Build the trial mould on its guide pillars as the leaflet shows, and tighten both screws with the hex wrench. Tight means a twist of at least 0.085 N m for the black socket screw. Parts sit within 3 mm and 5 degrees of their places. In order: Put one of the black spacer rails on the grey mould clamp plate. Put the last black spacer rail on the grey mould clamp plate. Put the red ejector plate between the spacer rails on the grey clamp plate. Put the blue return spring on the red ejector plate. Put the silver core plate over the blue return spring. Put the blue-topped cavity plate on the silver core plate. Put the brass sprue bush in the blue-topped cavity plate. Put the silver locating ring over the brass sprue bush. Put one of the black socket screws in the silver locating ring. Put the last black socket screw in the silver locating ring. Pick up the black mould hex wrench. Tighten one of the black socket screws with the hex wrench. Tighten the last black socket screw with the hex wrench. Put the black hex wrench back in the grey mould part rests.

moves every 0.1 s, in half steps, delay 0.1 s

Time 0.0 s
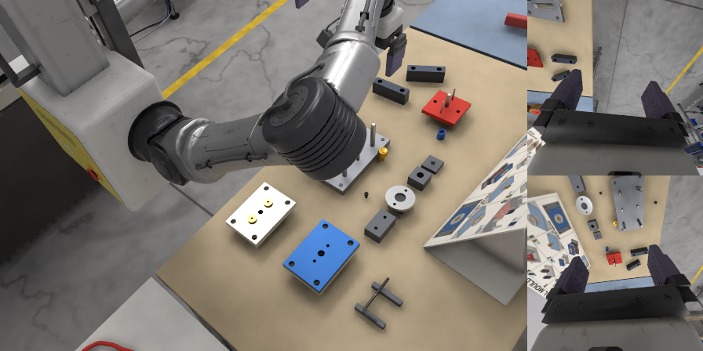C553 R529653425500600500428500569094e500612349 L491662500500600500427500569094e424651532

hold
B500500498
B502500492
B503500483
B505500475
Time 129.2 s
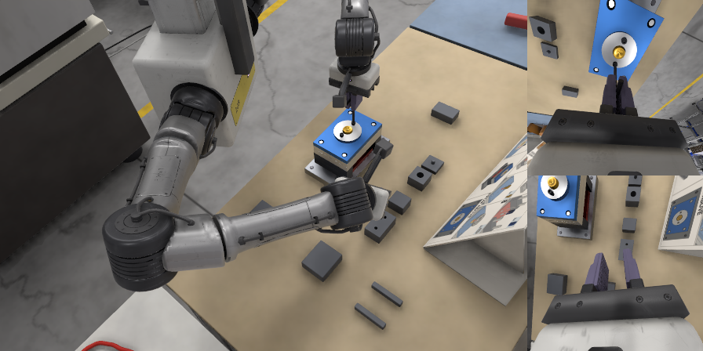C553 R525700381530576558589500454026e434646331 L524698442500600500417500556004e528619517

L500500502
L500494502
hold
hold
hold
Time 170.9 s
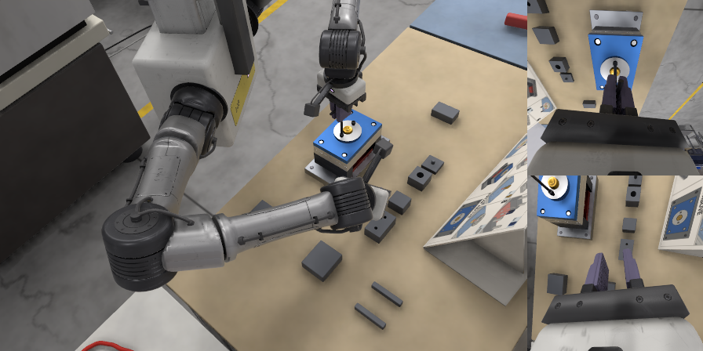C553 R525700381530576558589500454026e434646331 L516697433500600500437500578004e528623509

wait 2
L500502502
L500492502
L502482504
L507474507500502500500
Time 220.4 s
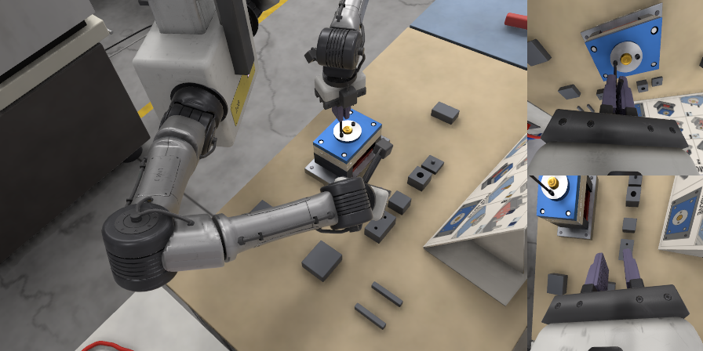C553 R525700381530576558589500454026e434646331 L516696433500600500584500555004e537633510

L500500500500384500500
L500498500500382500500e463454495
L500498500500384500500
L502500500500384500500e459454492
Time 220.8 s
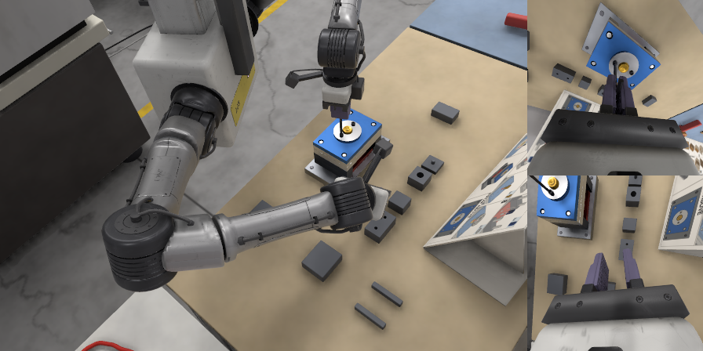C553 R525700381530576558589500454026e434647331 L516696433500600500522500597004e531626509

L500500500500384500500
L500500500500388500500e451454488
L500500500500406500500
L500500500500432500500
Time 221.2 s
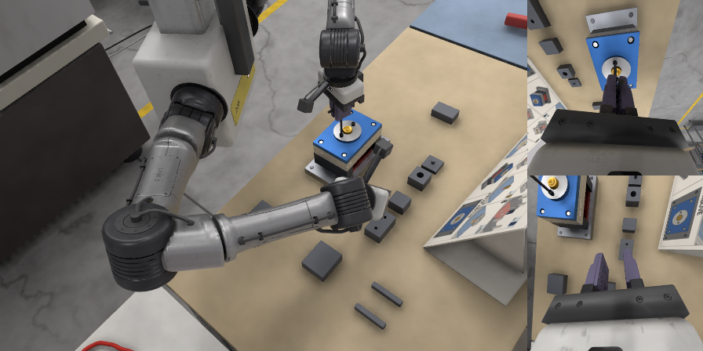C553 R525700381530576558589500454026e434647331 L516696433500600500443500582004e522616507

L500502500500464500500
L500508500
L500510500
L500510500
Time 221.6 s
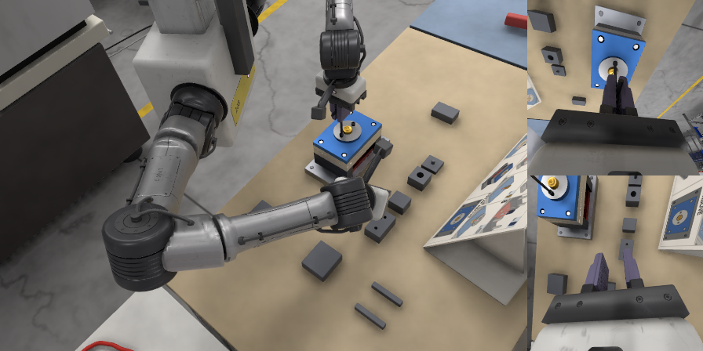C553 R525700381530576558589500454026e434647331 L516697433500600500425500566004e518613505

L500508500
hold
hold
L500504500500548498500
L500504500500596500500e541534512
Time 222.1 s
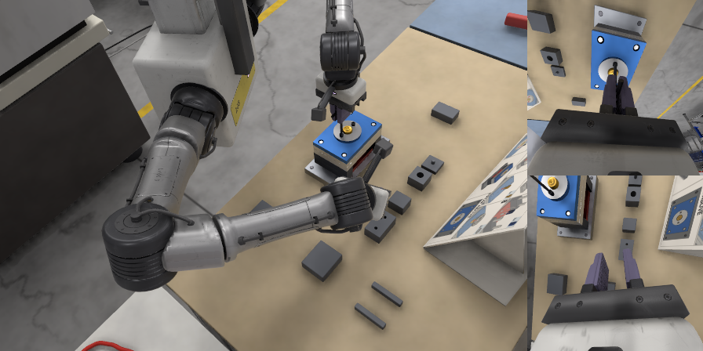C553 R524700381530576558589500454026e434647331 L516698433501600500435500576004e520615506

L500504500500614500500
L500504500498614502500
L500504500498616502500e547548512
L500504500500616502500
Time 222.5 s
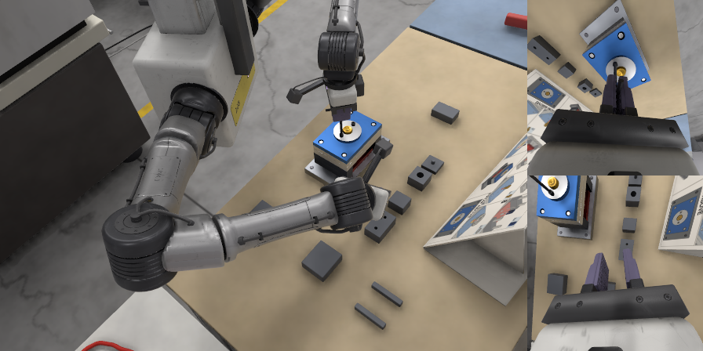C553 R525700381530576558589500454026e434647331 L516698433500600500502500600004e527622508

L500504500500618500500e539546507
L500504500500618500500
L500504500500618502500e533548505
L500504500500616502500
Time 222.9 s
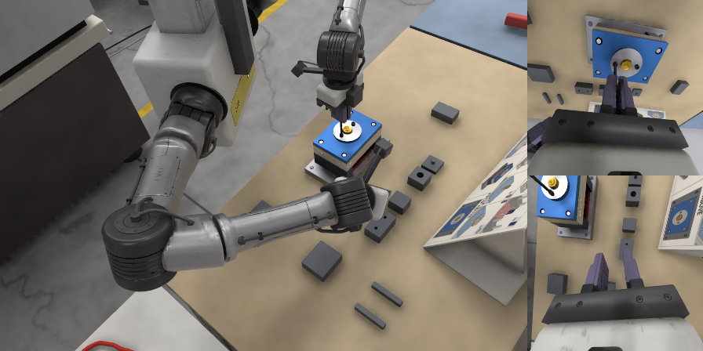C553 R525700381530576558589500454026e434646331 L516698433500600500577500564004e535631509

L500504502500616500500e526544502
L498504502500616500500
L500504502500616502500e520540500
L500504502500616502500
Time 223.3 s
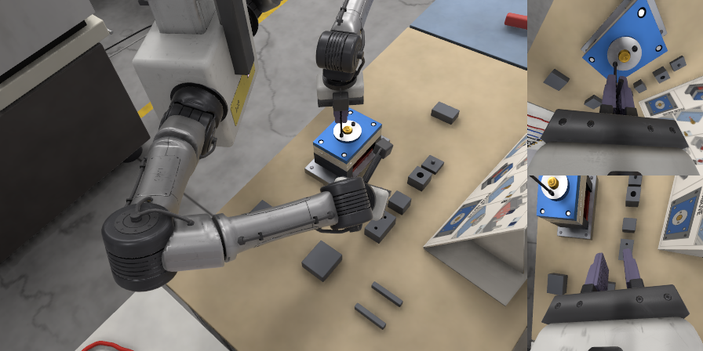C553 R525700381530576558589500454026e434646331 L516698433500600500599500483004e541640510

L500504502500616500500
L500504502500616500500e516538497
L500504502500616500500
L500504502500616500500e512534497
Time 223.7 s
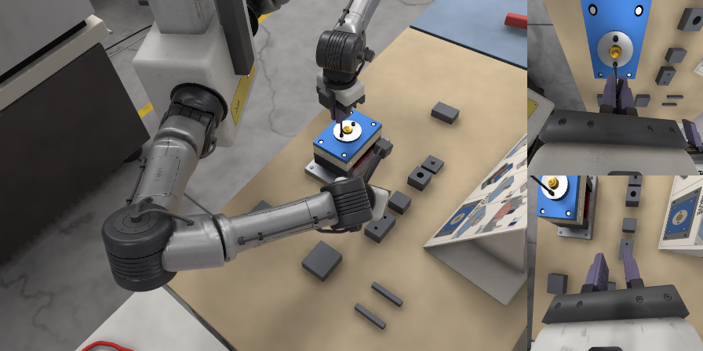C553 R525700381530576558589500454026e434646331 L516698433500600500552500415004e544648510

L500504502500616500500
L500504502502616500500
L500504502502616500500e508530495
L500504502500616500500
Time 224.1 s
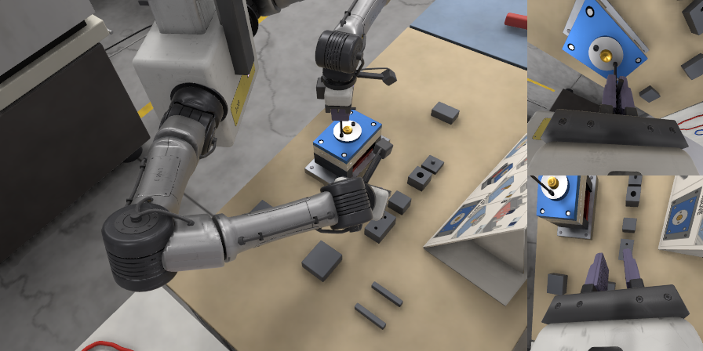C553 R525700381530576558589500454026e434646331 L516698433501600500470500405004e547656509

L502504502500616500500e506526495
L502504500500612500500
L502504500502592500500
L500502500500566500500
